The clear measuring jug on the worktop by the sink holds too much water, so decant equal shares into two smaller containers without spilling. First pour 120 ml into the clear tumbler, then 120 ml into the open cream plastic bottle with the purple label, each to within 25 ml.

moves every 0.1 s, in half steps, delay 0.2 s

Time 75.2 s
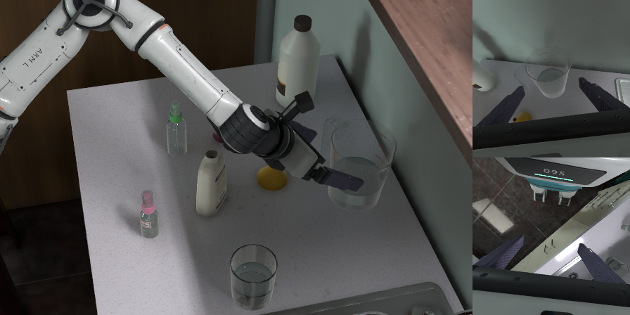C546 R419710382500600500559500581128e359656339 L555754489563567540553501415128e455676496

done
